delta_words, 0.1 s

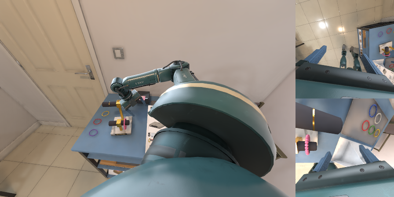R -56 446 433, 44 89 7, 76 -42 49, 88. L -539 144 -18, 0 100 0, 51 0 86, 110. Base. Head -59 40. Camera 644, 0 64 77, 100 0 0

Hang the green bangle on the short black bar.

R right 34 up 3 away 17 tipaway 3 cw 9 L right 0 B500500500 E501500
